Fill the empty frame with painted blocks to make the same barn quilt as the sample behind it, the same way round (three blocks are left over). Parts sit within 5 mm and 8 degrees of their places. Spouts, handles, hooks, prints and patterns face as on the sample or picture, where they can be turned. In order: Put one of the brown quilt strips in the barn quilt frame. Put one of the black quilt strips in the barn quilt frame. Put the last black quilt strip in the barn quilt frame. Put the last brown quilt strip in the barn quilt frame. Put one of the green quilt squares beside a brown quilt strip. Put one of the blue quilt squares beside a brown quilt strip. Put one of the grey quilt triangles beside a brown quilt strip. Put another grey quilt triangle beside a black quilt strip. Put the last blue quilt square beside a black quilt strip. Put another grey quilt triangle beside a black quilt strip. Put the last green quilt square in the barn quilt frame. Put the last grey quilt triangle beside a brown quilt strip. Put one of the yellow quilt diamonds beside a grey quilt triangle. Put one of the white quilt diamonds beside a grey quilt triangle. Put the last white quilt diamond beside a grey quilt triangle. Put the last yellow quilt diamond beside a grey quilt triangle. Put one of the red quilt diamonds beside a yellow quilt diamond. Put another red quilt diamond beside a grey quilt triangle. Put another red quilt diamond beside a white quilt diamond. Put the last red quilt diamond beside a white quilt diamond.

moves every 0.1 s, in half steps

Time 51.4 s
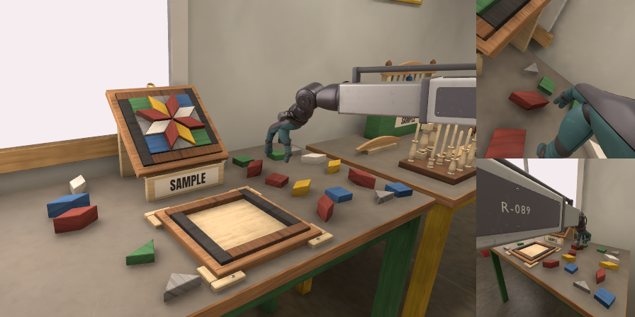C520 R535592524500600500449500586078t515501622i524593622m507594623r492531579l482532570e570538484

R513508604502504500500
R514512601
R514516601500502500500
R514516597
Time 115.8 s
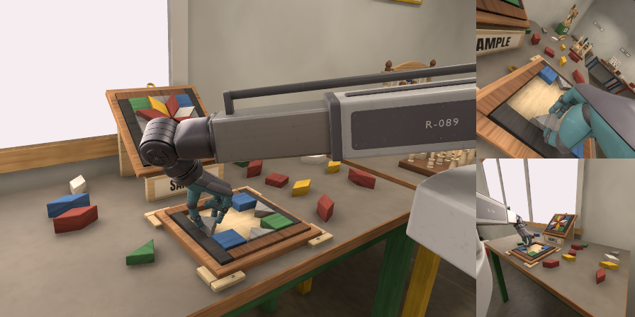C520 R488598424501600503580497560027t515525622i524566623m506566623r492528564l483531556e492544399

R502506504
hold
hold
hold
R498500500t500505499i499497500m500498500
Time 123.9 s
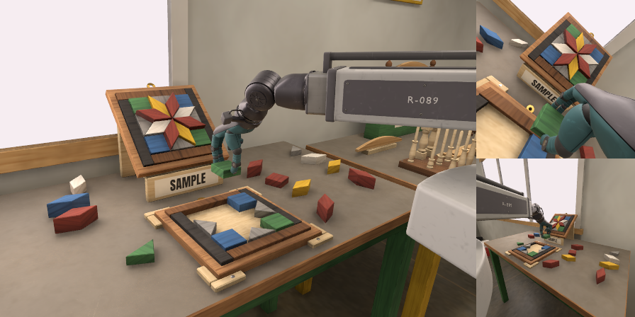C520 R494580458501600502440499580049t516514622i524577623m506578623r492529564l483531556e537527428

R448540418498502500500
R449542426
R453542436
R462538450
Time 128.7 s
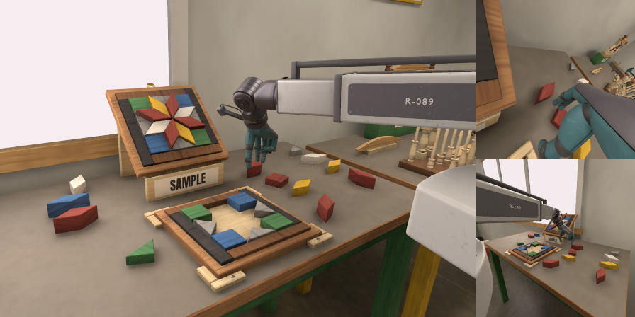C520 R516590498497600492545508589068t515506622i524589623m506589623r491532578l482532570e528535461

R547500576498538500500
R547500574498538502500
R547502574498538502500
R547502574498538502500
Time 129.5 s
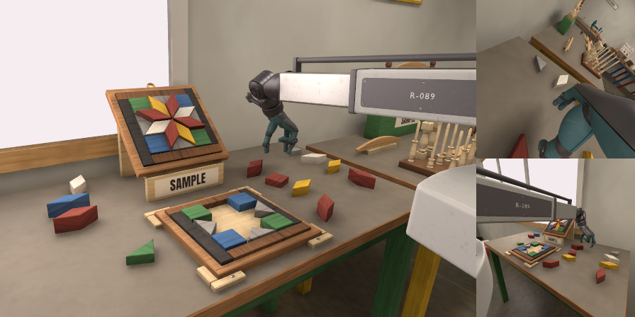C520 R538591532488599494588514545068t515506622i524589623m506589623r491532578l482532570e536535499

R547504572500538502500
R549504574500538502500
R547504574500536502500
R545504570500536502500
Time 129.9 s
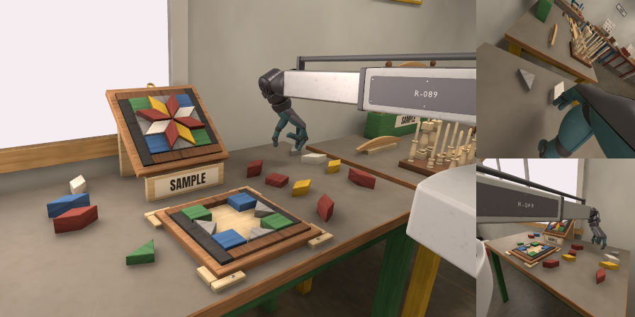C520 R548592548485599497597516518068t515506622i524589623m506589623r491532578l482532570e542535519

R543504564500534502500
R534504551500526502500
R524504537500518500500
R513502519500510500500
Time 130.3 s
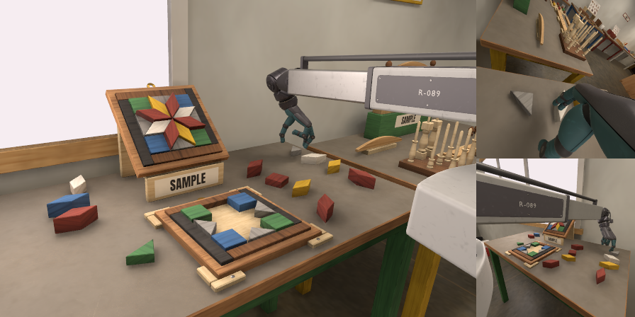C520 R555592559483599500599517498068t515506622i524589623m506589623r491532578l482532570e547536533

hold
hold
R500500500502500500500
hold
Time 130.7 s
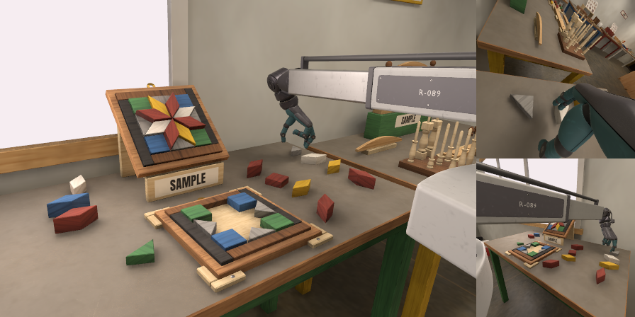C520 R556593560483599501598517496068t515506622i524589623m506589623r491532578l482532570e548536534

R502500502500500500500
B501499500
B507494500
B518485500
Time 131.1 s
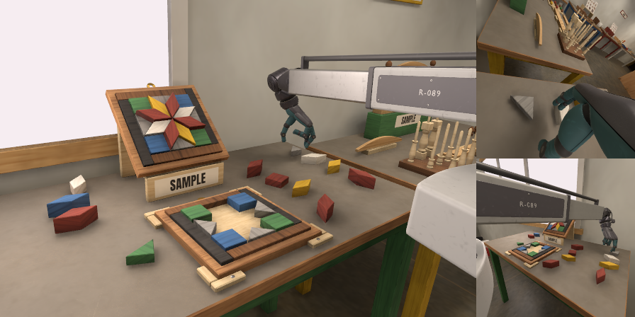C520 R556592561483599501599517496068t515506622i524589623m506589623r491532578l482532570e548536535

B527478500
B527477500
B519483500
hold
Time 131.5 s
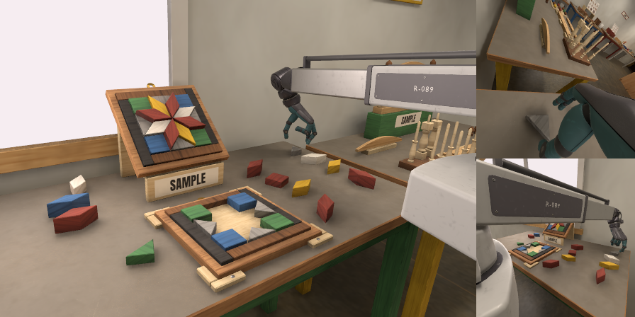C520 R561593575483599501598517496068t515506622i524589623m506589623r491532578l482532570e552536548

hold
hold
hold
hold
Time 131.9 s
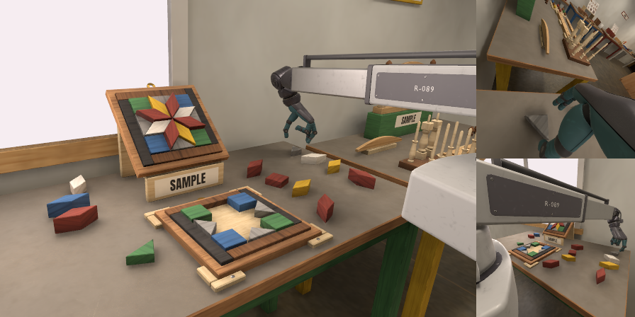C520 R560592574483599501599517496068t515506622i524589623m506589623r491532578l482532570e552536548

hold
hold
R502518500t500501500i500499500m500499500
R502538502t500505500i500495500m500496500
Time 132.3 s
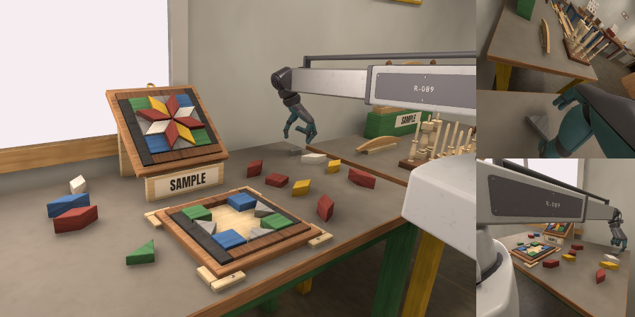C520 R561594574483599501599517496068t515506622i524589623m506589623r491532578l482532570e552537549

R502546502t500508500i500492500m500492500
R502542502t500510500i500490500m500490500
R502534500t500509500i500490500m500489500
R500522500i500490500m500489500
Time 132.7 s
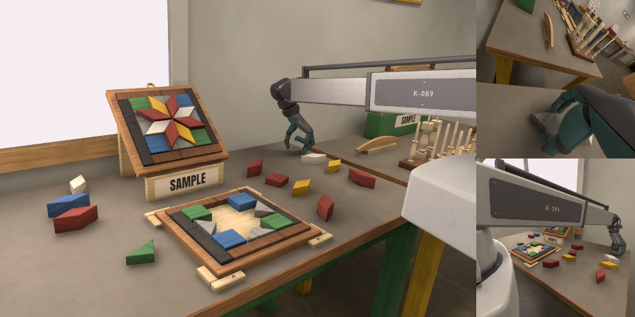C520 R561603575483599501599517496046t516516622i524577623m506578623r491532578l482532570e552545549

R500510500t499505500i500489500m500489500
Rt499505500i500495500m500495500
R502500502t500506500i500495500m500495500
Rt500504500
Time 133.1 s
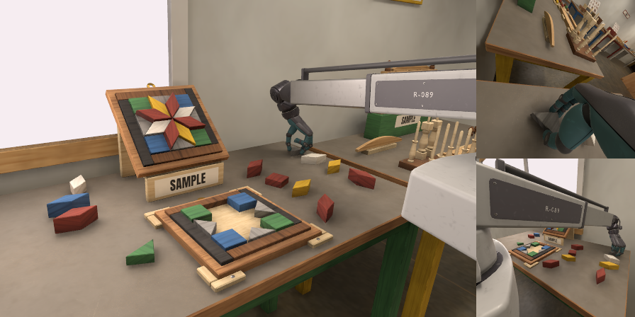C520 R561605575483599501599517496032t515522623i524568623m506568623r491532578l482532570e552547549

Rt500502499m500498499
Rt501508497i499495499m500496498r500499497l501499498
Rt501514495i498493498m500494497r500499496l501499496
Rt502515496i498492498r500499496l502499496
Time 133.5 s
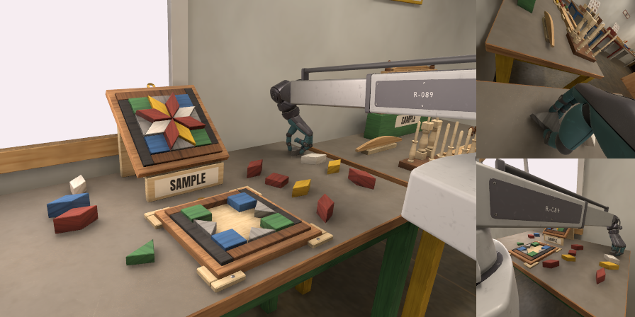C520 R561605575483599501599517496028t515524621i524567623m506566622r492531576l482532568e552547549

Rt502515496i498490498m500493498r500499496l502500496
Ri499490498r500499496l502500496
Rr500499496l501499496
Rr500499496l501499496
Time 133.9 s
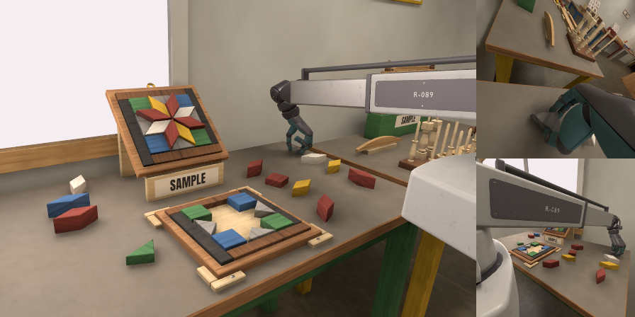C520 R561604575483599501599517496027t515524621i524567623m506565622r492530572l484531563e552547549

R500498500r500499496l500499496
R502480498r500499496
R502462492500502500500r500499496l500500498
R505460476500510500500r500500496l500501498
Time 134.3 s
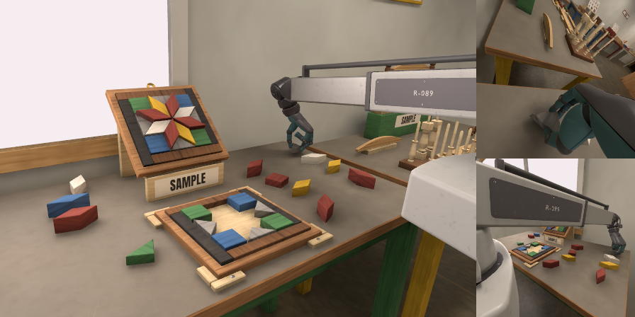C520 R561600574483599501598517496027t515524621i525567623m506565622r492529568l483530559e552543548

R508464458500518500500
R511470437500524498500r500500497
R513474423500530498500
R514482417500532498500
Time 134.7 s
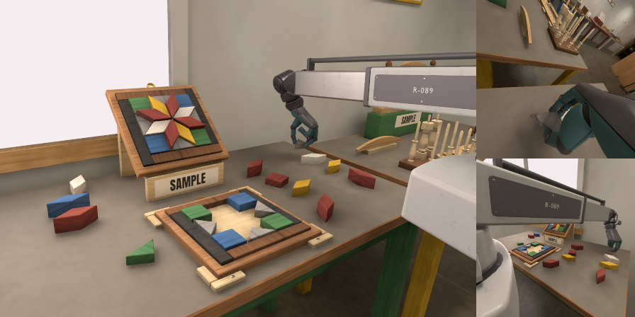C520 R562594563484599504597516482027t515524621i525567623m506565622r492529565l483531557e554537538

R514490415500534498500
R514496413498534496500
R514498413498534496500
R514500415498534498500
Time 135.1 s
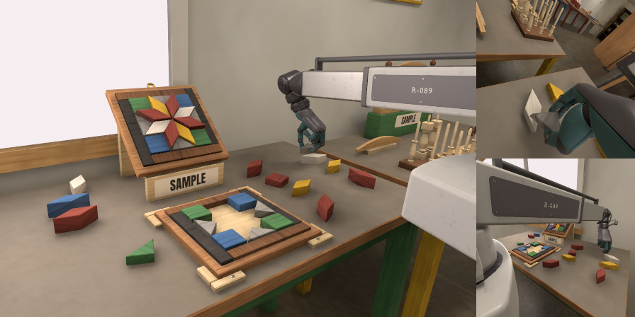C520 R566592542488599509588514455027t515524621i525567623m506565622r492528565l483531557e557536525

R514502415498534498500
R514502419498532498500
R513504429498528498500
R510504444498524498500
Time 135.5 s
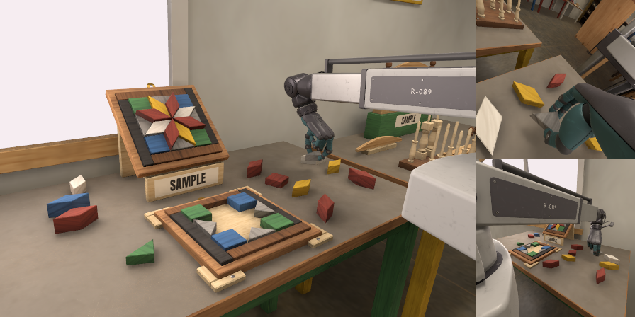C520 R569593524492599511575513436027t515524621i525567623m506565622r492528565l483531557e561536512

R506504460498518498500
R503502480
hold
R502500502
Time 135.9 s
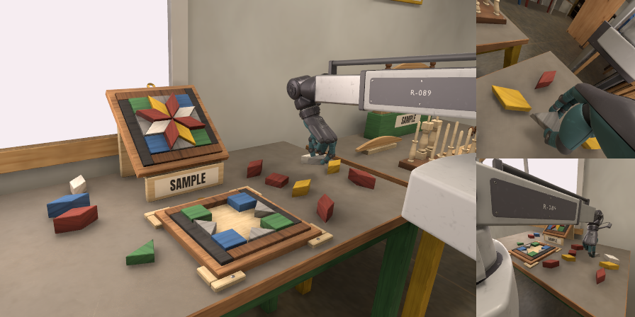C520 R569593519494599511570512430027t515524621i525567623m506565622r492528565l483531557e563537508

hold
hold
B499503500
B497509500
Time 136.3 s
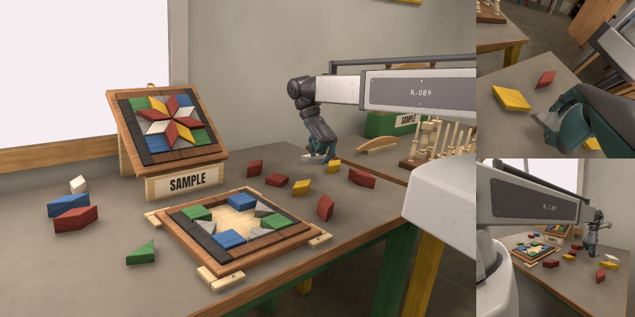C520 R569593519494599511570512430027t515524621i525567623m506565622r492528565l483531557e562537508

B495516500
B492522500
B490528500
B489534500
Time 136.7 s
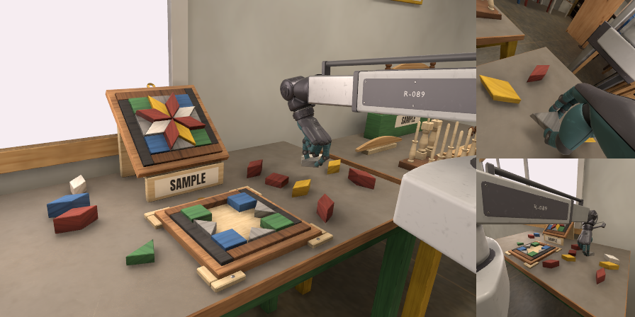C520 R562593512494599511570512430027t515524621i525567623m506565622r492528565l483531557e555537502

B487539500
B485543500
B484547500
R500500500 B484550500
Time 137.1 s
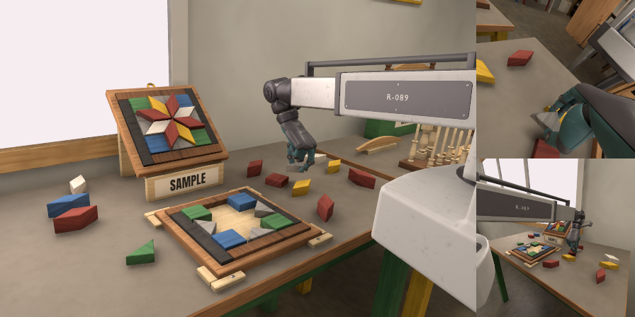C520 R548593499494599511570512430027t515524621i525567623m506565622r492528565l483531557e541537488

B483552500
B482554500
Rt502514497i498489498m500495499r500500498 B481555500
B481555500
